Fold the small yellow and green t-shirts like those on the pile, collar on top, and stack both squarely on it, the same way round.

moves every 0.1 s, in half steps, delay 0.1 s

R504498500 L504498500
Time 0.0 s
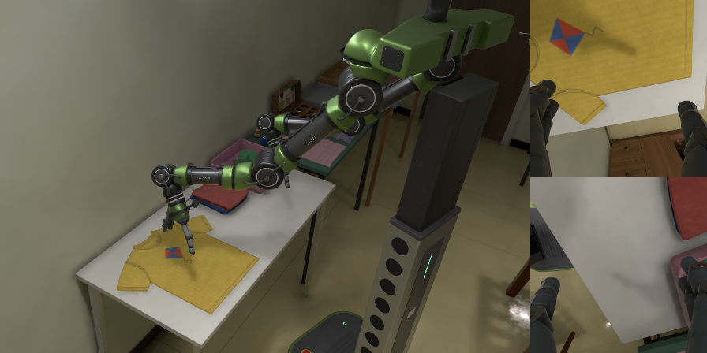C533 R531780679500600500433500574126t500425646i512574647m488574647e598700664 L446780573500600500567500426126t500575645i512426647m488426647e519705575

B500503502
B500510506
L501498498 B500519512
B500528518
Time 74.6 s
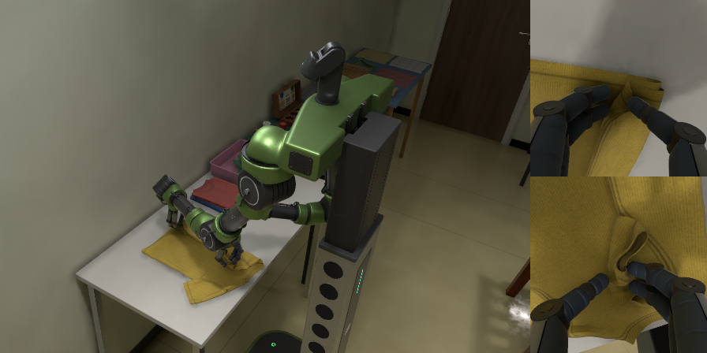C533 R488822592500600500577499564020t500481646i512518646m488518647e586775619 L434822643500600500543500590018t500518645i512483647m488483646e481761560

R485500471 L487502472
R485500471 L486500474
R485500471 L486500474
R487500472 L487500476
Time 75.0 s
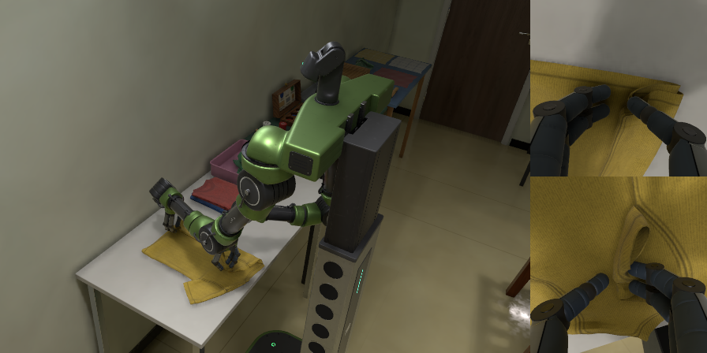C533 R486823587500600500577499564020t500481646i512518646m488518647e582775619 L431823638500600500543500590018t500518645i512483647m488483646e481762558

R488500474 L490500478
R490500478 L492500483
R492500483 L493500486
hold
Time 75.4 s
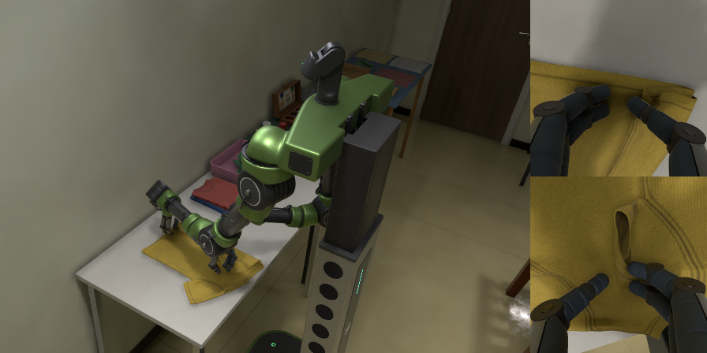C533 R483823583500600500577499564020t500481646i512518646m488518647e579776619 L429823635500600500543500590018t500518645i512483647m488483646e481763556

hold
R501500498
hold
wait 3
R501492498 L501488494t500504500i500495500m500495500
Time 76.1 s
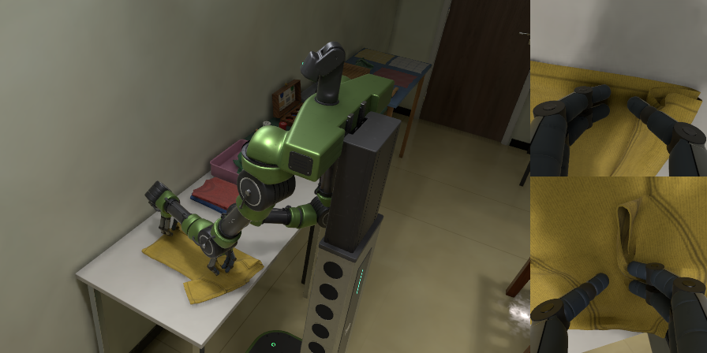C533 R483823582500600500577500564020t500481646i512518646m488518647e578776618 L428823634500600500543500590018t500518645i512483647m488483646e481763555

R503484499 L501478489500498500500
R504474497 L500464480500496500500i500496500
R504468497500502500500 L500454471500494500500t500502500
R505468498 L500454453499494502500
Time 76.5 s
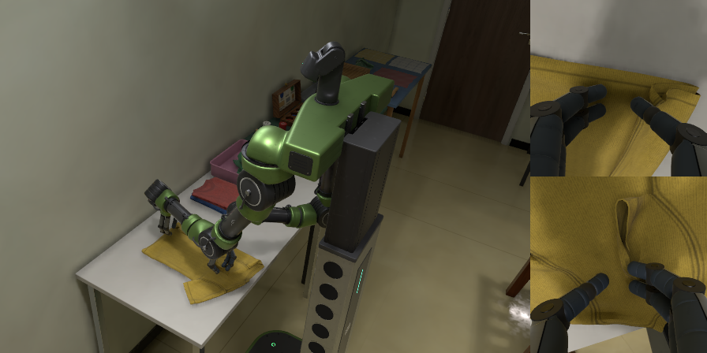C533 R483820582500600500577500564020t500481646i512518646m488518647e578776618 L428819632500600500542500591026t500522645i512479647m488479646e481764554

R509474500 L504460435499492502500
R512482503 L509470423500492500500
R515488509500498500500 L516478417
R517490515 L519484416500494500500
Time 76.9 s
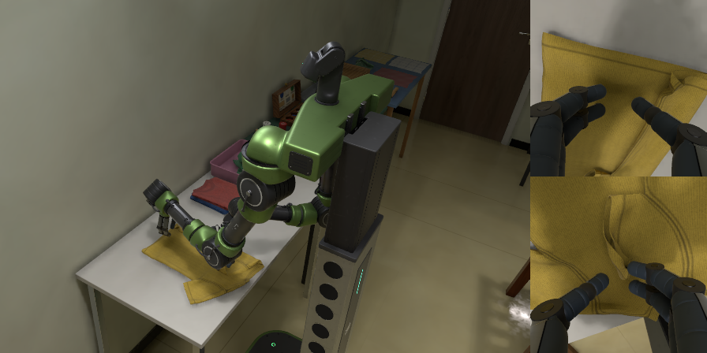C533 R484816582500600500577500563020t500481646i512518646m488518647e578776618 L429813622500600500538500593027t500523645i512478647m488479646e485767548

R518492517499496502500 L524488416
R519494520 L525490417498496499500
R521496521500496500500 L528490416498496499500
R521496521 L530492417
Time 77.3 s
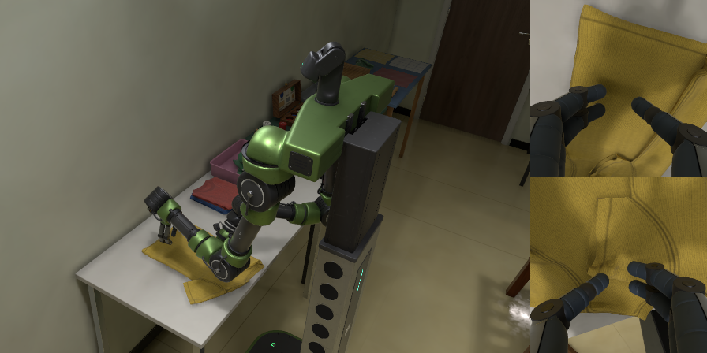C533 R487815585500600500576500565020t500481646i512518646m488518647e582776619 L433811607500600500535500594027t500523645i512478647m488478646e492772539

R521496521500496500500 L530494417500496500500
R521496521500496500500 L532494418500496500500
R522498519500496500500 L532494418
R521498521500496500500 L534496419
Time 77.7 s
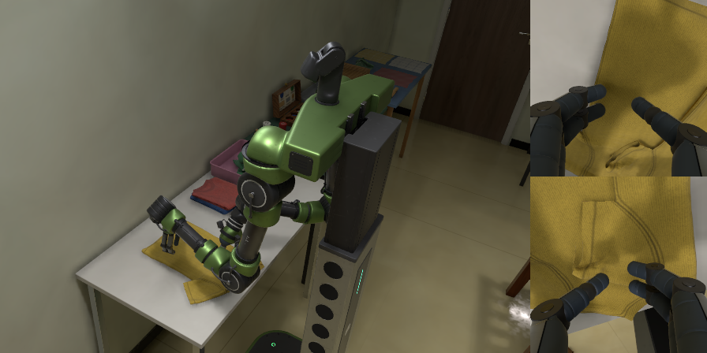C533 R490815589500600499575500567020t500481646i512518646m488518647e586775620 L437810594500600501533500594027t500523645i512478647m488478646e500775530

R522498519500496500500 L534498419498498499500
R520498518500496500500 L535500419
R518498517500496500500 L535500419498498499500
R519500516500494500500 L537502420500498500500
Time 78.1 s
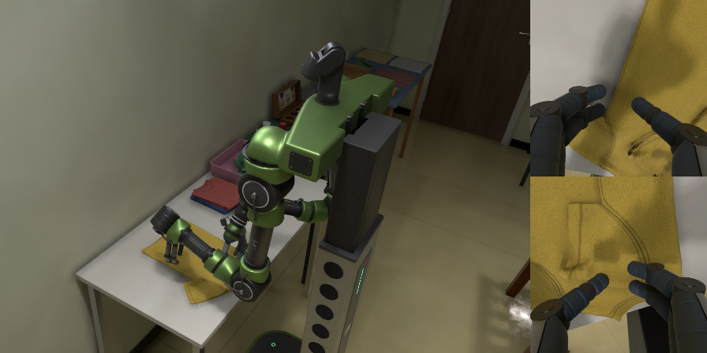C533 R493814592500600499573501568020t500481646i512518646m488518647e590774619 L443809580500600500532500595027t500523645i512478647m488478646e509776523

R520502514500494500500 L537504420
R518502513502494501500 L539508421500498500500
R518504513502494501500 L541512422498498499500
R518504513500492500500 L543516423
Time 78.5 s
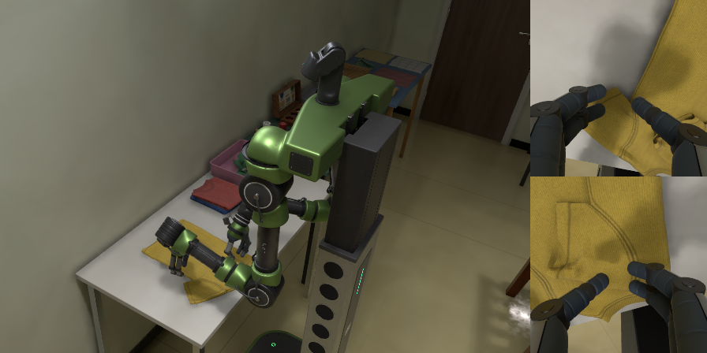C533 R496815594500600500571500571020t500481646i512518646m488518647e593773619 L449810567500600501531499595027t500523645i512478647m488478646e519776518

R516506512500492500500 L542520425
R515508511500490500500 L541526426
R515512511500490500500 L538534432
R511520510500490500500 L533544447
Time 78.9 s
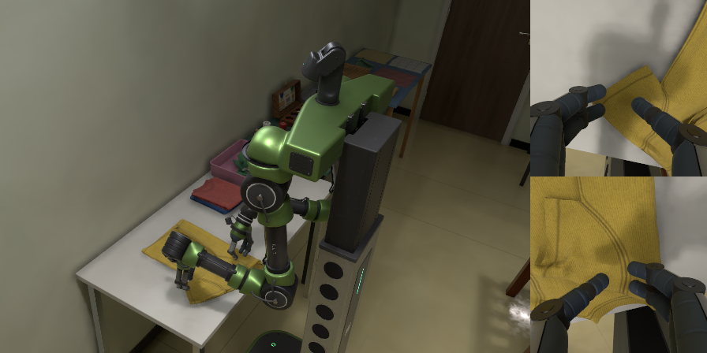C533 R499816597500600500567500574020t500481646i512518646m488518647e595773619 L456814554500600500531500595027t500523645i512478647m488478646e531775516

R507526508500490500500 L524550463
R505526504 L516546479499502502500
R503524504500494500500 L508538488
L505522494
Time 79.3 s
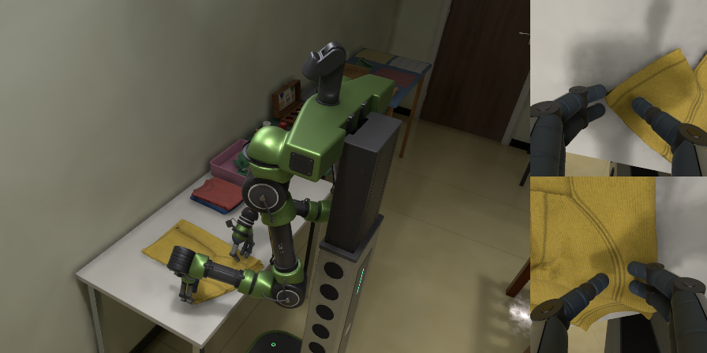C533 R500820598500600500563500578020t500481646i512518646m488518647e597772618 L460822548500600500531500595027t500523645i512478647m488478646e538773516

hold
hold
L500500500
hold
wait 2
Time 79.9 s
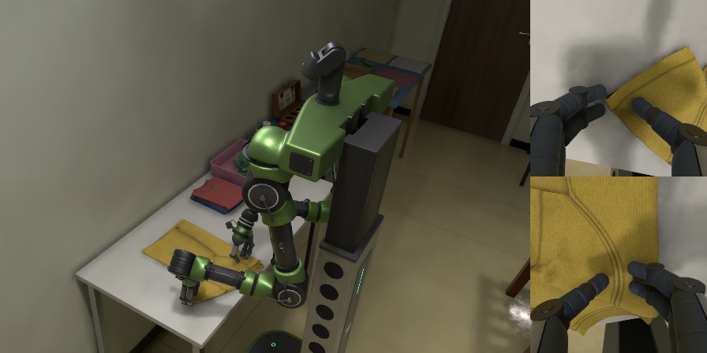C533 R500821598500600500562500578020t500481646i512518646m488518647e597772618 L460824547499600500531500595027t500523645i512478647m488478646e540773516

hold
L502502501
hold
L503504499
L501504498
L501506498
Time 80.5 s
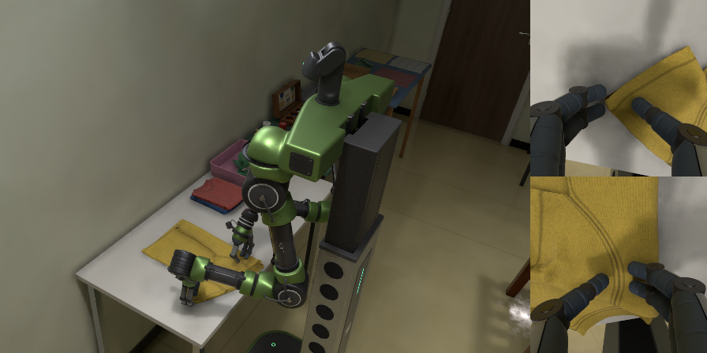C533 R500821598500600500562500578020t500481646i512518646m488518647e597772618 L460825547499600500531500595027t500523645i512478647m488478646e540773516

hold
hold
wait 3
R501502498
hold
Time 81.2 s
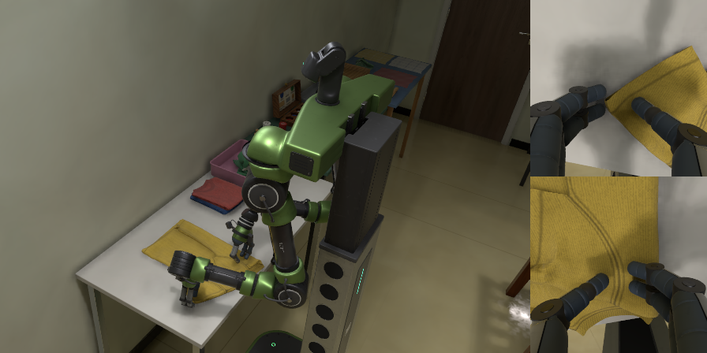C533 R500821598500600500562500578020t500481646i512518646m488518647e597772618 L460825547499600500531500595027t500523645i512478647m488478646e540773516

L500500500
hold
hold
R500500500
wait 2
R502500501
R503500504
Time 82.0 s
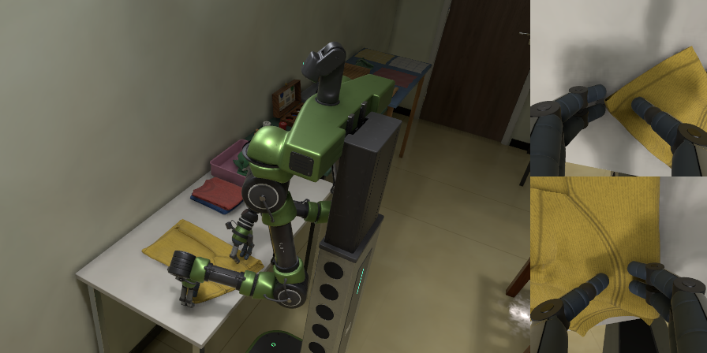C533 R500822598500600500562500578020t500481646i512518646m488518647e597772618 L460825547499600500531500595027t500523645i512478647m488478646e540773516

R504502506
R506502507
R508502511
R509500513
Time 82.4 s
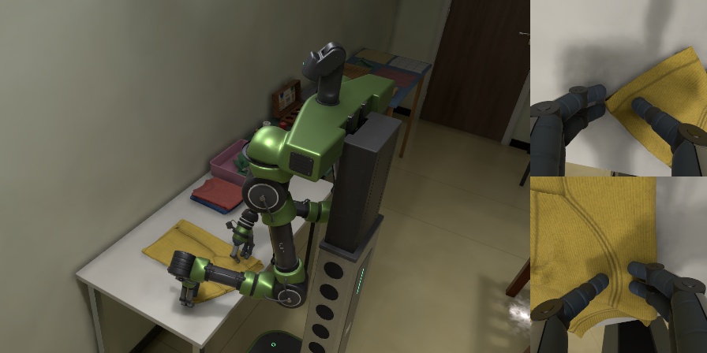C533 R501822599500600500562500578020t500481646i512518646m488518647e597772617 L460825547499600500531500595027t500523645i512478647m488478646e540773516

R510500516
R510502516
R510502516
R510502516
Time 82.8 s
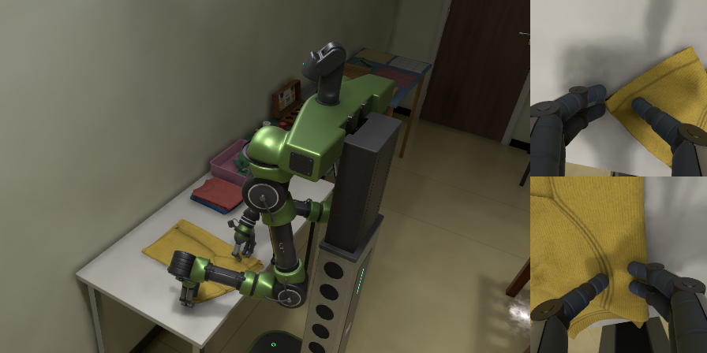C533 R502822601500600499562501578020t500481646i512518646m488518647e599772616 L460825547499600500531500595027t500523645i512478647m488478646e540773516

R508502515
R508502515
R509500513
R509500513503500499500
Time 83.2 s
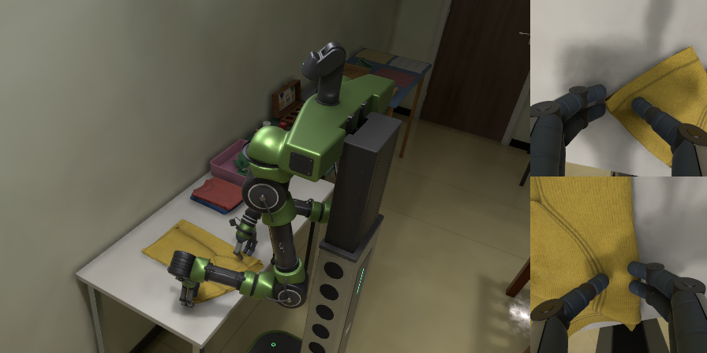C533 R503823604500600499562501578020t500481646i512518646m488518647e600771615 L460825547499600500531500595027t500523645i512478647m488478646e540773516

R507500512
R507502510
R504502506500500500500
hold
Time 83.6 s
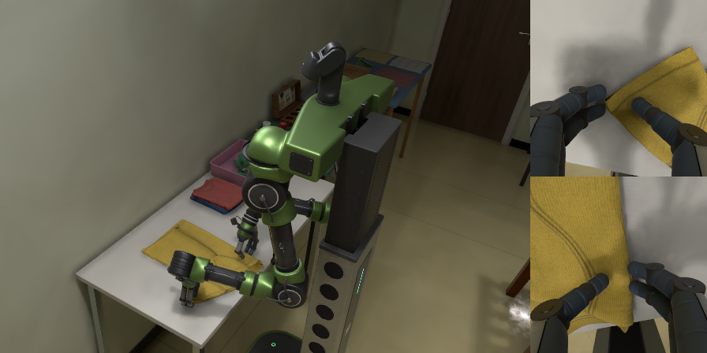C533 R505823606500600501562499578020t500481646i512518646m488518647e601771614 L460825547499600500531500595027t500523645i512478647m488478646e540773516

R502500501
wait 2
R500502500 L502502501
R500504500 L500502500501500498500
R500508500 L500504500
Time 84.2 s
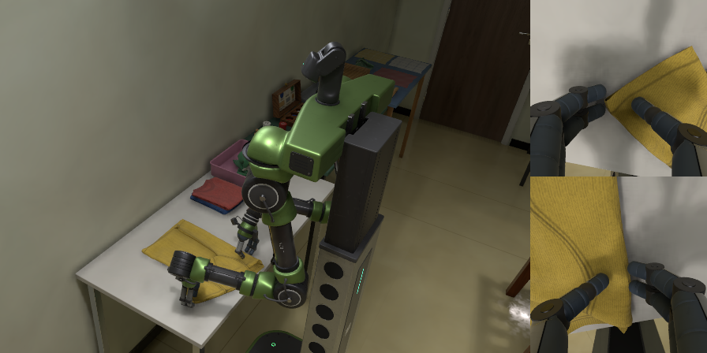C533 R505823606500600500562500578020t500481646i512518646m488518647e602771613 L460825547499600500531500595027t500523645i512478647m488478646e540773516

R502508501 L500504500
L501504498498500499500
hold
hold
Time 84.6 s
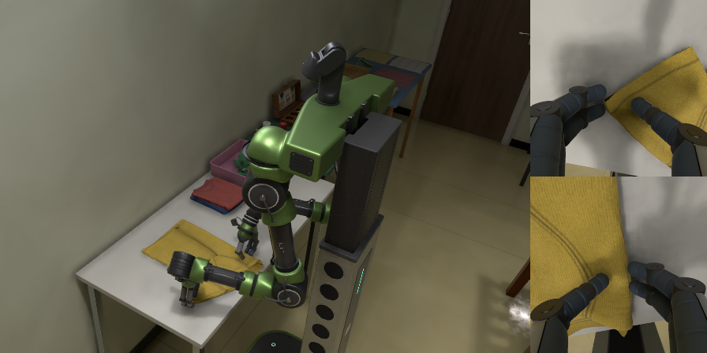C533 R505824606500600500562500578020t500481646i512518646m488518647e602771613 L460826547500600500532500595027t500522645i512478647m488478646e539773517

R501500498 Lt500500501
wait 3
R500500500
R500502500
Lt500501500
hold
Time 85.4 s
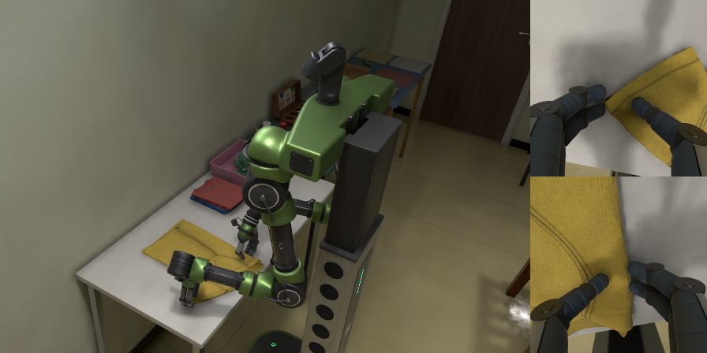C533 R505825606500600500562500578020t500481646i512518646m488518647e602771613 L460826547500600500532500595027t500522646i512478647m488478646e539773517

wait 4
R500502500
Lt500500501
hold
R500500500
hold
hold
hold
R502500501
hold
R505500504
R505502509 Lt500501500
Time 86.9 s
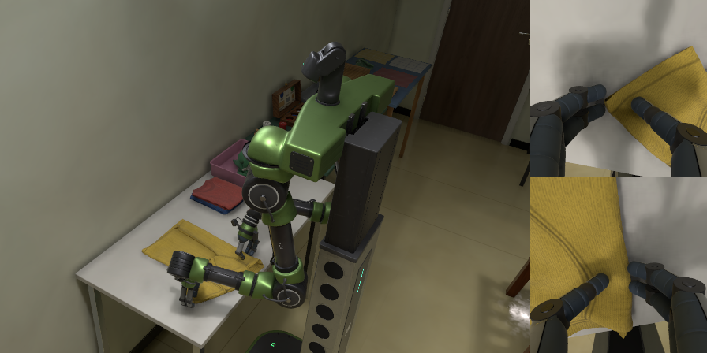C533 R505825607500600500562500578020t500481645i512518646m488518647e602771613 L460825547500600500532500595027t500522646i512478647m488478646e539773517

R506502511
R507500512
R508500515
R510502516t500501500
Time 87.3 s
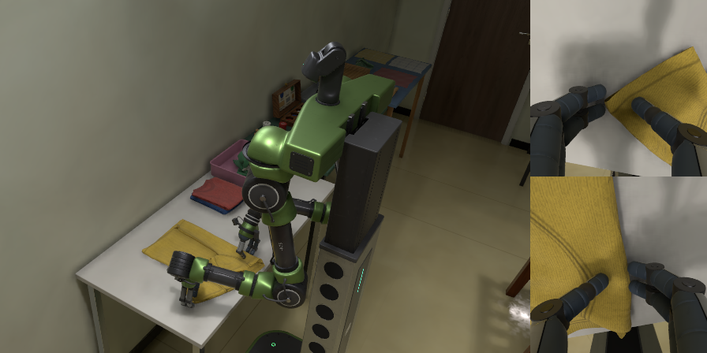C533 R506825608500600500562500578020t500480646i512518646m488518647e602770612 L460826547500600500532500595027t500523645i512478647m488478646e539773517

R508502515
R508500515500500500500
R507500512
R507502510
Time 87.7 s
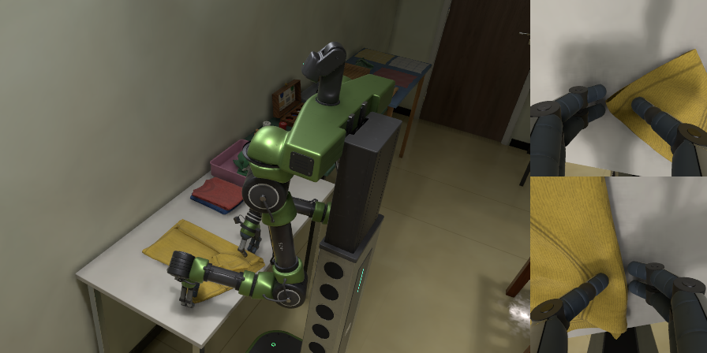C533 R507825611500600500562500578020t500480646i512518646m488518647e603770610 L460826547500600500532500595027t500523645i512478647m488478646e539773517

hold
hold
hold
R499490502t500500499i500501500m500501500
R496476500500502500500
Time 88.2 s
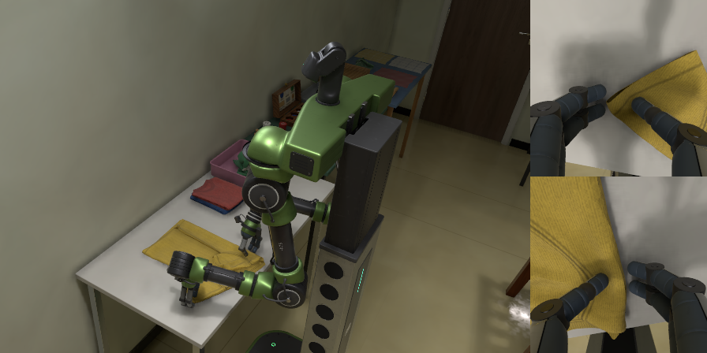C533 R508825612500600500562500578020t500480646i512518646m488518647e604770609 L460826547500600500532500595027t500523645i512478647m488478646e539773517

R488456501500504500500m500501500
R478444499500506500500t500499500i500501500
R457442498500508500500t500499501 Lt500500501
R434446496500508500500
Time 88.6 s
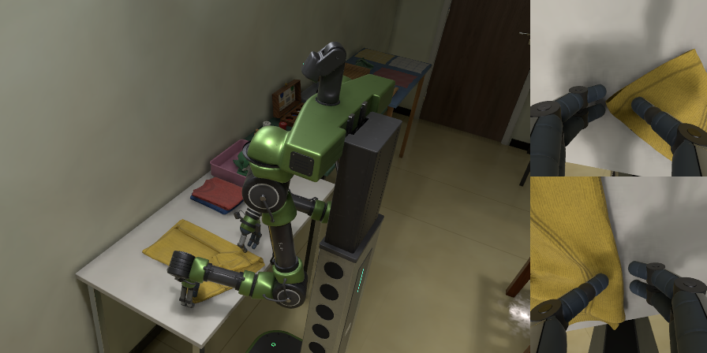C533 R506819612500600500564500577021t500480645i512519647m488519647e602770610 L460826547500600500532500595027t500523645i512478647m488478646e539773517

R416456492
R408466490500506500500
R404474488
R403478486500504500500
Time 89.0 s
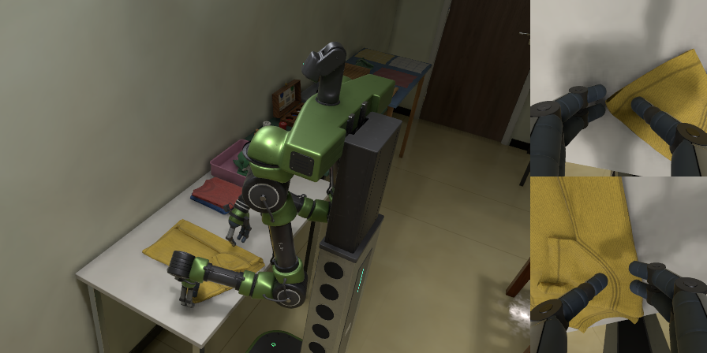C533 R494811611500600500567500575022t500479646i512519647m488519647e589774613 L460825547500600500532500595027t500522646i512478647m488478646e539773517

R401482485
R400486487500502500500
R400490487 Lt500501500
R400492487
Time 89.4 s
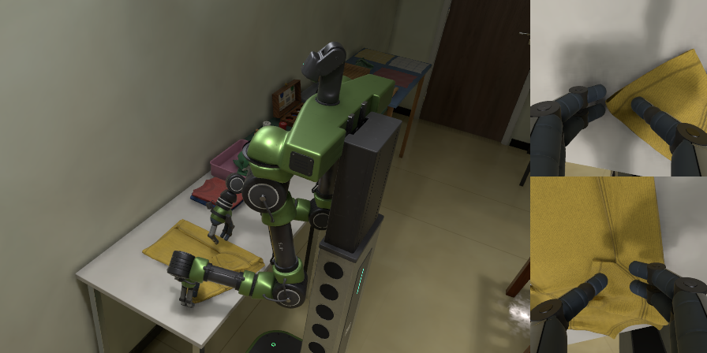C533 R477808609500600500568500573022t500479646i512519647m488519647e572776616 L460825547500600500532500595027t500522646i512478647m488478646e539773517

R401494489
R400496491
R400500491
R400502491
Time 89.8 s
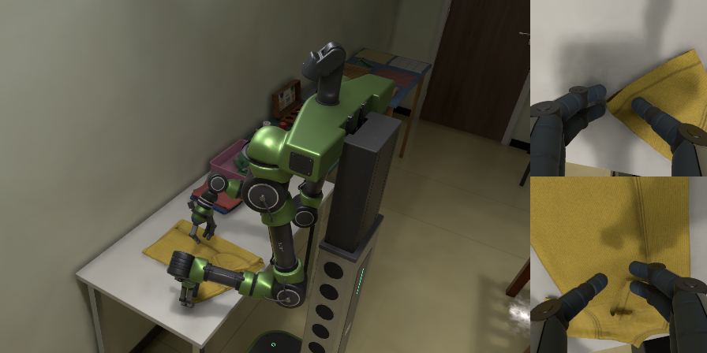C533 R460808607501600500568499573022t500479646i512519647m488519647e555775616 L460826547500600500532500595027t500523645i512478647m488478646e539773517

R401506494
R401508494
R401512496
R402514496499502502500
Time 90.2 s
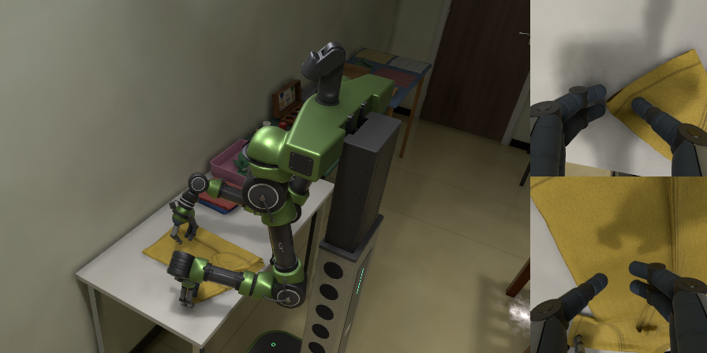C533 R443809606501600500568499573022t500479646i512519647m488519647e539771617 L460826547501600500532500595027t500523645i512478647m488478646e539773517

R405518495
R405522495
R408528495
R413536493
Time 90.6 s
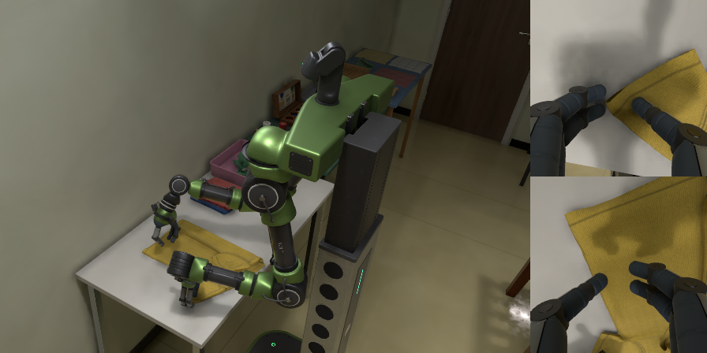C533 R427812605501600500569500573022t500479646i512519647m488519647e524765616 L460826547501600500532500595027t500523645i512478647m488478646e539773517

R431548492501498503500
R451554492
R472552494
R486540496499498502500 Lt500499500
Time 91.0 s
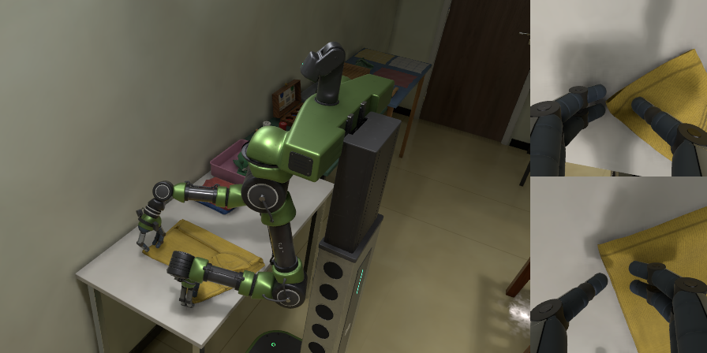C533 R414819604501600500568500573022t500479646i512519647m488519647e512756616 L460826547501600500532500595027t500523645i512478647m488478646e539773517

R495524497 L502504501
R500512500500498500500
hold
hold
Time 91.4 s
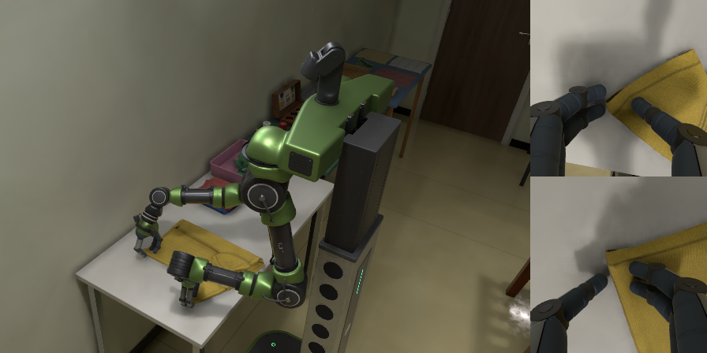C533 R412825603500600500568500574022t500479646i512519647m488519647e508754616 L460826547501600500532500595027t500522645i512478647m488478646e539773516

Lt500501500
Lt500501501
hold
R503502499
R503504499
hold
R502504501
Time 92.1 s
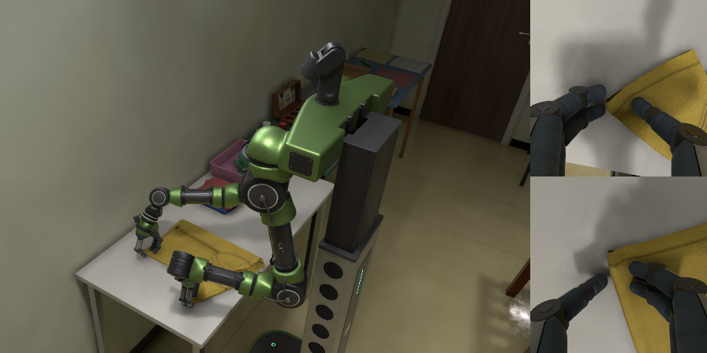C533 R412825603500600500567500574022t500479646i512519646m488519647e508753616 L460826547501600500532500595027t500522646i512478647m488478646e539773516

Rm500501500
hold
Ri500501501
hold
Rm500501501
hold
Lt500502500
Rt500505500i500496501m500497501 Lt500496500i500504500m500504500
Rt500506500i500495500m500495500 Lt500495500i500505500
Rt500506500i500495500m500495500 Li500505500m500505500
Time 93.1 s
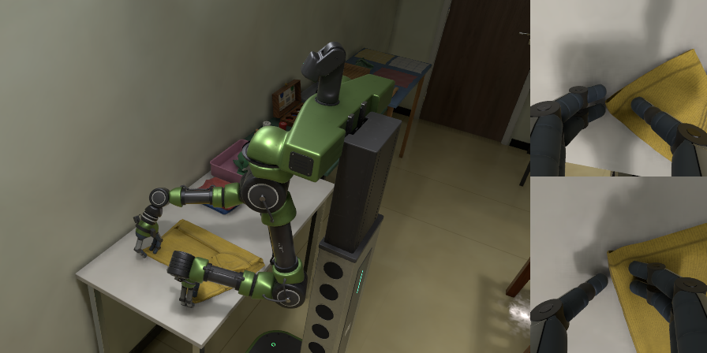C533 R412825603500600500567500574021t500480646i512519647m488519647e508753616 L460826547501600500532500595026t500522645i512479647m488479646e539773516

Rt500506500i500494500m500494500 Lt500496500i500505500m500505500
Rt500506500i500495500m500495500 Lt500496500i500505500m500505500
Rt500506500i500495500m500495500 Lt500496500i500505500m500505500
Rt500506500i500495500m500495500 Lt500496500i500505500m500505500
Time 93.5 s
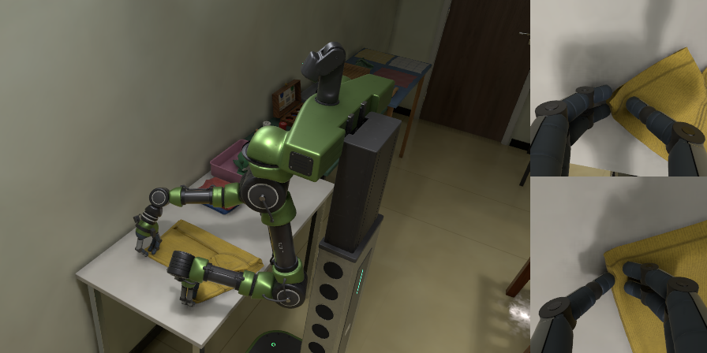C533 R412825603500600500567500574006t500488646i512512647m488512646e508753616 L460826548500600500532500595014t500516645i512485647m488485646e539773516

R503504499t500506499i500495500m500495500 Lt500496501i500505500m500505500
Rt500506499i500495500m500496500 Li500505500m500505500
R503506499t500506499i500495500m500495500 Lt500496501i500505500m500505500
Ri500495500m500495500 Lt500496500i500505500m500505500
